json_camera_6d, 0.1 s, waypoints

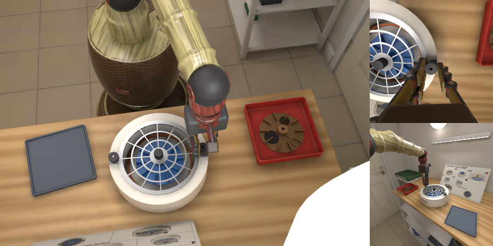R 47 59 983, 0 47 88, 98 -16 8, 24. Camera 1025, 0 -47 -88
{"arm": {"position": [0.047, 0.059, 0.983], "rotation": [-0.180, -0.868, 0.463, 0.984, -0.161, 0.080], "gripper": 0.024}}

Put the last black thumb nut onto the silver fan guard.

{"arm": {"position": [0.047, 0.062, 0.988], "rotation": [-0.191, -0.866, 0.462, 0.982, -0.170, 0.086], "gripper": 0.015}}
